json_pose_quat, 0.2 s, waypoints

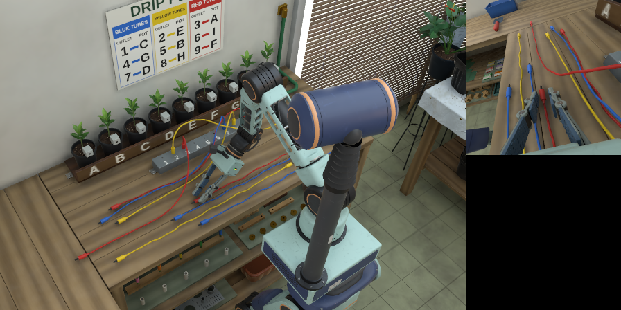R 441 157 28, -1 71 -70, 100 0 -1, 25. Base. Camera -536 780 1486, 54 -41 -73, -58 -82 4
{"arm": {"position": [0.441, 0.157, 0.028], "rotation": [0.274, -0.652, -0.653, -0.269], "gripper": 0.025}, "base": [0.000, 0.000, 0.000]}

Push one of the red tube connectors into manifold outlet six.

{"arm": {"position": [0.441, 0.157, 0.022], "rotation": [0.273, -0.653, -0.654, -0.269]}}
